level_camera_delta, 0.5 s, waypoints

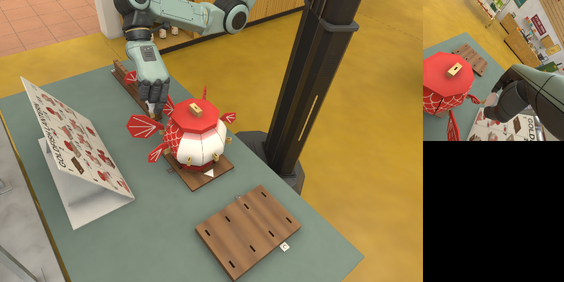R -134 536 635, -16 98 -10, 54 0 -84, 25, tips 19 25 149, 20 85 150, 8 54 75, -13 51 68. Base. Camera 1584, 4 73 68, 100 -6 0

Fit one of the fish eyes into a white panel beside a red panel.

R567543445501438499485t501512498i501488497m500499501r500499500
